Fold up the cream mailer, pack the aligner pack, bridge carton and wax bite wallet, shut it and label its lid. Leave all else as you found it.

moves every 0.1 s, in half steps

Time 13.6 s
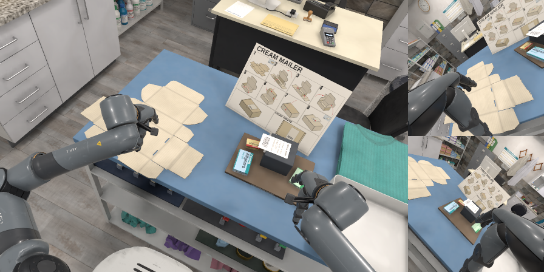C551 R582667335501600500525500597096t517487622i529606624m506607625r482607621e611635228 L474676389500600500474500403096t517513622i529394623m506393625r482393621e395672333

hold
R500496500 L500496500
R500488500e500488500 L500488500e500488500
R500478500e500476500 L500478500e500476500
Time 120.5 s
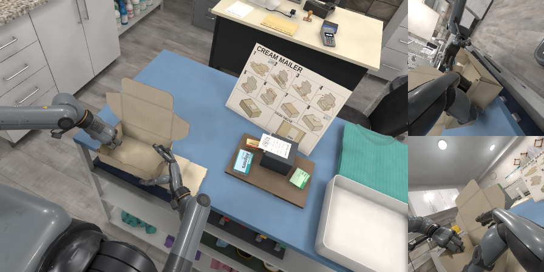C551 R478710381409516537529462588096t517483619i529610622m506611622r482612619e494682263 L437720409509593535408495539010t516466623i525439624m506440623r486457554e340646360

L493510500494500499500t500502500i500497500m500497500r500500501
L494506502t500507500i501494500m500494500r500501502
Ri500502499 L494502502496498498500t501513500i501488501m500488501r500502507
L496496501497498495500t501514501i501486501m500486502r501504508
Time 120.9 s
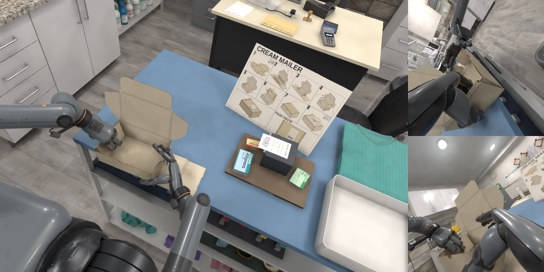C551 R478710381409516537529463588096t517483619i529609622m506611622r482612619e494682263 L436720409511594533408497538030t517476623i526429624m506430624r487459558e339645360

L497492499496500493500t500510500i501487500m500490501r500502510
L500490500494500492500i501491500r500500508
L501488502496500491500i501495500r500499508e494490502
L501488502497500492500t500501500
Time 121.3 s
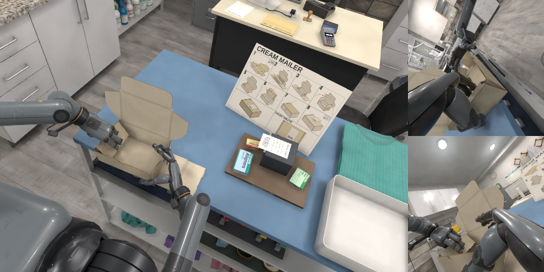C551 R478710381408516537529463588096t517483619i529609622m506611622r482612619e494682263 L436717409516594530408504538047t516483623i527417625m506423624r487460569e337644359

L500492500i500501500r500499500
Li500504500r500500497
hold
Li500504500
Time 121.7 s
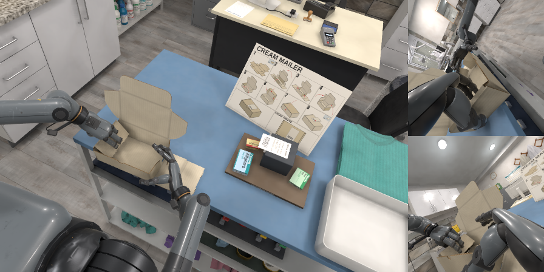C551 R478710381409516537529463588096t517483619i529609622m506611622r482612619e494682263 L436717409517594530408505538046t516483623i527419625m506423624r487460567e337643359

Li500503500
Li500503500
Li500503500
R498498501502500499500t500498499i501505497m500502499r500502499 L498500501
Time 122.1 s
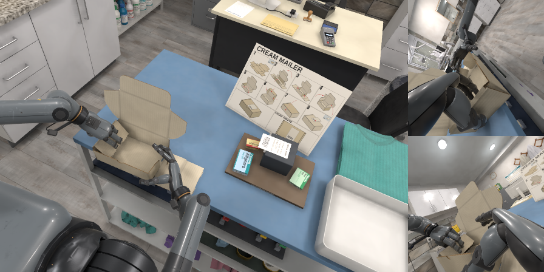C551 R478710381409516537529462588096t517483619i529609622m506611622r482612619e494682263 L436717409517594530408505538045t516483623i526422625m506423624r487460567e337643359

R495494503506498498500e508500504
R494490506511498498500t500497498i501507496m500503498r500503498e509500511
R494490506511496498500t500498499i501507496
R496492508508496497500t500496498i501506496m500504498r500503498
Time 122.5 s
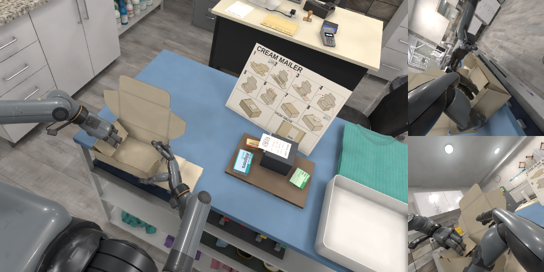C551 R477708382408515536526456586096t517480618i530613621m506614620r481615617e495682265 L436717409517594530408505538044t516483623i526422625m506423624r487460567e337643359

R498498511502500499500i501506496m500503498
R499500510t500496499i501505496m500503498r500503498
R499502510497500499500t500496499i501506495m500503498r500503497 Li500500499
R501502512496500501500m500503498r500503498 Li500499500
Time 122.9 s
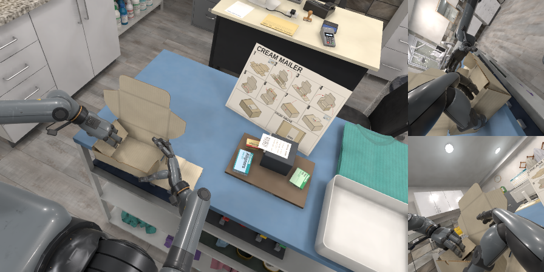C551 R477708384408516536526456586096t517475616i530616619m506618618r481618615e495682267 L436717409517594530408505538044t516483623i526422624m506423624r487460567e337643359

R502502511t500496498i501507494m500504497r500504497
R501502509498500501500i500504496
R499500510497500502500t500496496i500504497m500505497r500505496
R501500512t500496496i500504497m500505496r499505496 Li500501500
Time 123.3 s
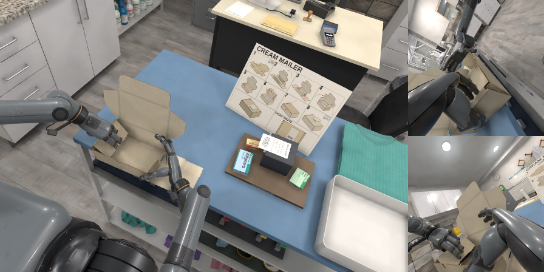C551 R477708387408515536527459587096t517474616i531622613m506623614r480623610e496682269 L436717409517594530408505538045t516483623i526421625m506423624r487460567e337643359

R501502512497500499500t500495495i500504497m500505496r500505496
R501502509t500491493
R501500504t499489491r500501499
R501500502498500501500t499494492i500498501m500498501r500498502
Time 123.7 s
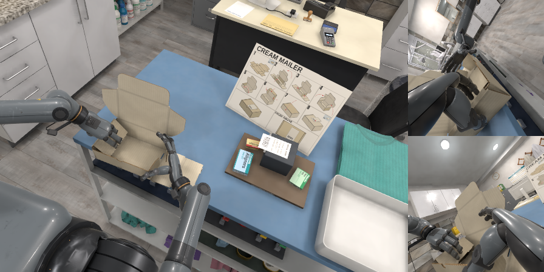C551 R477708389408516536527460588096t517467610i531626610m506627611r480627607e496682271 L436717409517594530408505538046t516484623i526421625m506423624r487460567e337643359

R501504502494500502500t500503498i500498501r500498502
R502506503492500503500t500501500i500499500m500499500r501495504 Lt501499500
R505506504491500504500t500502502i500498501m500499500r501495504
R504506502
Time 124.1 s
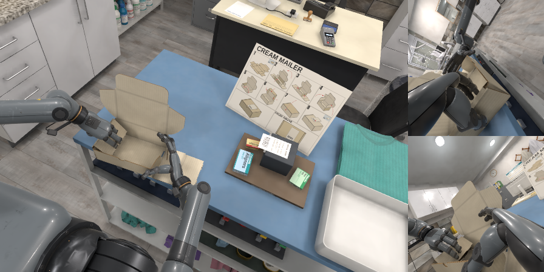C551 R478709389408516535527465589096t517471611i531624611m506625612r480623611e498682271 L436717409517594530408505538046t517484623i526421625m506423624r487460567e337643359

R503508501i500498502
R503508501t500502501r500498501 Lt500498500
R503506501498500501500t500503501i500498501m500499501r500498501
R503506498t500502501
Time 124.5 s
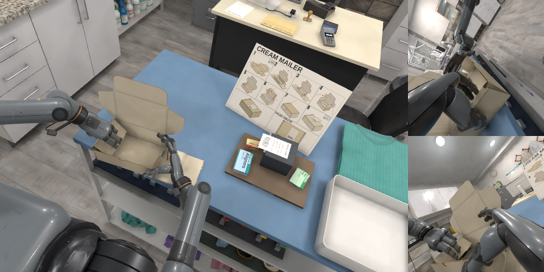C551 R479709389408516535528464589096t517474613i531621613m506624612r481621613e498682271 L436717409517594530408505538046t517484624i526421625m506423624r487460567e337643359

R503506498498500501500
R504506499500500500500 Lt500498500
R504504499t499501501
Rt499502502i500499501
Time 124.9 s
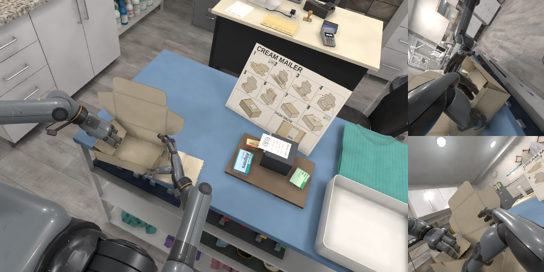C551 R479709389408516535527463589096t517475614i531620613m506624613r481620613e498682271 L436717409517594530408505538045t517484624i526421625m506423624r487460567e337643359

R502504499t500503502m500499500 Lt500498500
Rt500503502i500498501m500498501r500499501
R502504499t500503502i500498501
Rt500504502i500498501r500498501
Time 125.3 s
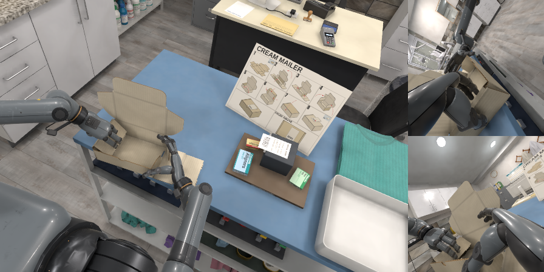C551 R479709389408516535527463589096t517478617i530618615m506622614r481620613e498682271 L435717409517594530408505538045t517484624i526421625m506423624r487460567e337643359

Rt500504503i500498502m500499501 Lt500498500
Rt500505502i500497501m500498501r500498501
Rt500507503i500495503m500496503r500496503
Rt500508503i500495503m500495503 Lt499497500
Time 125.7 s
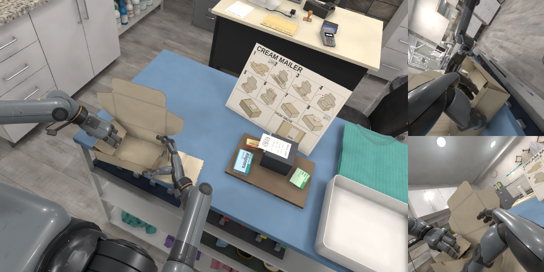C551 R479709389408516535527463589096t517485621i530614617m506619616r481618615e498682271 L435717409517594530408505538045t517484624i526421625m506423624r487460567e337643359

Rt500507502i500496502
Rt500507502i500496502m500497501r500498501
Rt500509502i500492504m500493504r500497502
Rt500509501r501494504 L500502500t500499500m500503500
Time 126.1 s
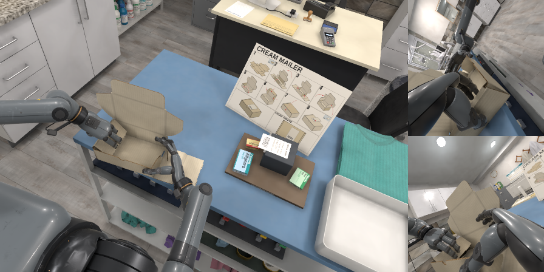C551 R479709389408516535527463589096t517492623i529609620m506615618r481616616e498682271 L435717409517594530408505538045t516483624i526421625m506423624r487460567e337643359

Rt500508501i500494503r501494503 L498504501503492508500m500504500
Rt500507501i500495502m500496502r501494503 L495506503507486517500m500504500
Rt500506502i500494503m500494503r501492503 L496504505506484520500m500504500
Rt500501501i500498502m500496503r501491502 L496504505505484518500m500504500
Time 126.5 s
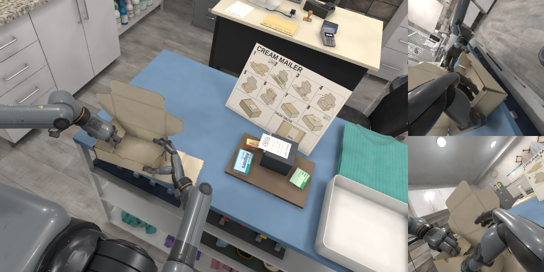C551 R479709389408516535527463589087t517500624i529601624m506607623r482609620e498682271 L434717410503594534404493529042t516483624i526422625m506427625r487460567e337643360

R500504500498500501500t500497500i500501501 L498504504505490511500t501493499i500503500m500503500
Ri500501501m500498502r501492501 Lm500502499r500500498
Rt500501501i500495501m500493501r501489501 L497500502499500496500
Rt500501500m500494500 L497500502498500494500r500500498
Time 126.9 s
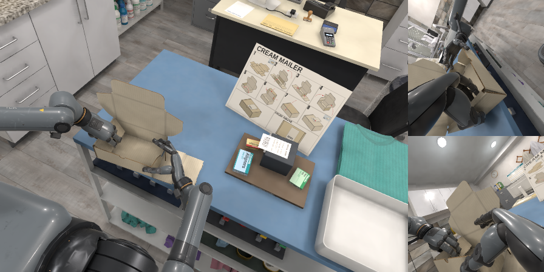C551 R479709389408516535527463589086t517496624i528597626m506601625r483601620e498682271 L434718410501594535404491526034t517477623i526424625m506428624r487460565e338644359

Rt500501500i500498500r501492501 L497500502498500494500r500499498
L497500502498500494500
Rt500499500i501505498 Lr500500498
Rt500498500i501506498m500501500 L498502501
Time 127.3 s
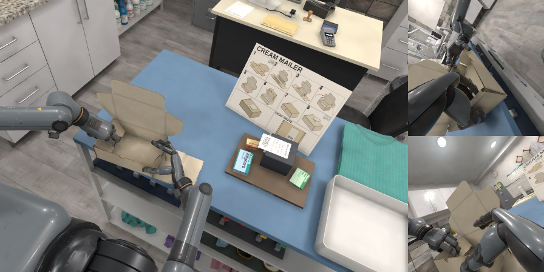C551 R479709389408516535527463589084t517496624i528594627m506600624r483595621e498682271 L433717410504594535404495526034t517476623i526424625m506428624r487459563e337644359

Lr500500499
hold
hold
L498500501497500492500
L497500502493500483500
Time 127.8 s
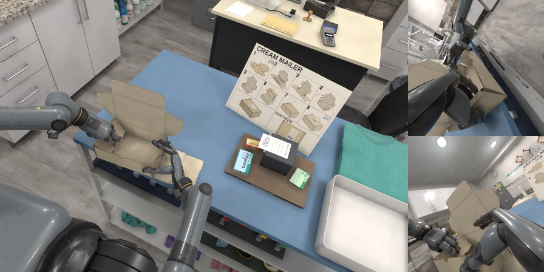C551 R479709389408516535527463589086t517494624i528595627m506600624r483595621e498682271 L433717410508594533403499526034t517476623i526424625m506428624r487459562e336644358

L497500502493500478500t500497500i500503500m500504500
L497500502496500479500
L497498502496500479500t500496500i500504500m500504500
L497500502494500480500t500494499i500504499m500505499r500500499
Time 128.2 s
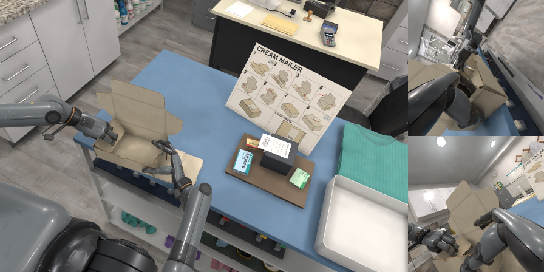C551 R479710389408516535527463589086t517495624i528595627m506600624r483595621e498682271 L433717410521593530404514525030t517475623i526427625m506430624r487459562e333643356

L500500500t500492499i500504499m500505499
R503502501t500487494i502518493m500513496r498519496 Lt501491498i500504499m500506498
Ri502518493 L503500501t501491498i500504499m500506498r500499499
Rt500495499i501507498m500503501r499506500 Lt501492498i500504500m500507498
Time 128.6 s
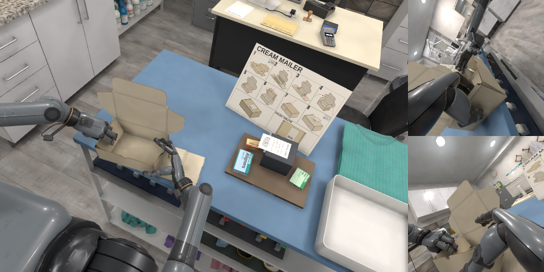C551 R480710389408516535527464589096t517484620i529607623m506611621r482611618e498682271 L433717410526592529405519525020t518469622i526432623m506434624r487459561e333644356

Rt500496499i501507497m500502501r500503500 Lt500492498i500504499
Rt500496498i501508496m500503499r500503499 Lt500492498i500504499m500507498
Lt500491498i500504499m500507498r500500499
Lt501492498i500504500m500507498
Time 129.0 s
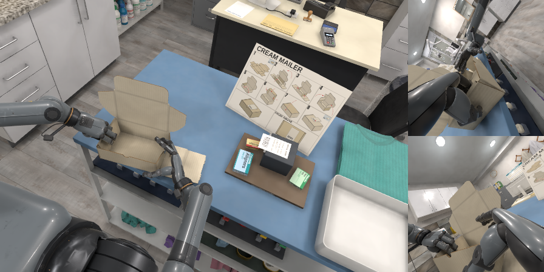C551 R480710389408516535527464589096t517481618i530610622m506614621r481613618e498682271 L433717410526592529405519525011t517464621i525436623m506437623r487458560e333644356

Lt501492498i500504500m500508498
R498498501 L500500500499500498500t501492498i500504500m500508498
L497498499497500492500t501491497i500505499m500508497
L496498501496500483500t501490497i500505499m500509497r500500499
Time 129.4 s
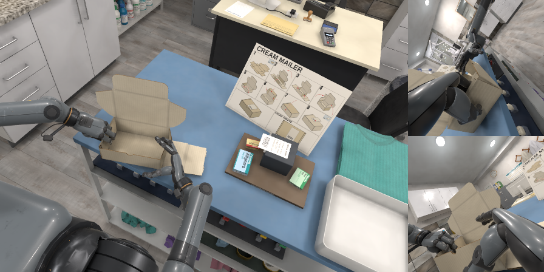C551 R480710389408516535527464589096t517480618i530611621m506614621r481614617e498682271 L433717410528592528406521525005t518461621i525439623m506440623r487458560e333644355

R499500498 L497496502496500479500t501488496i500506498m500510496
L497496499496500479500i500506498m500511495
L497496499494500480500t501486495i499508498m500512495
L498498501494500480500t502485495m500513494
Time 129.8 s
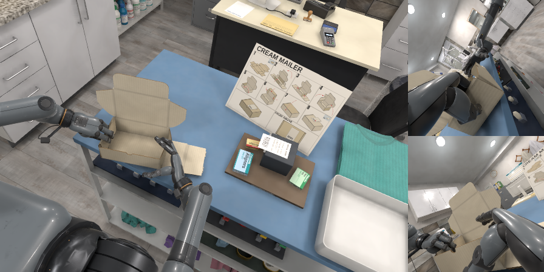C551 R479710389408516535527464589096t517480618i530611621m506614621r481614617e498682271 L433716410543587524411538524005t517461621i525440623m506440625r487458559e332650351

Rr500499500 L501498502497500485500t502484494i499509497m500514493
Lt503482493i499510496m500516492
L499500498499500498500t503481492
hold
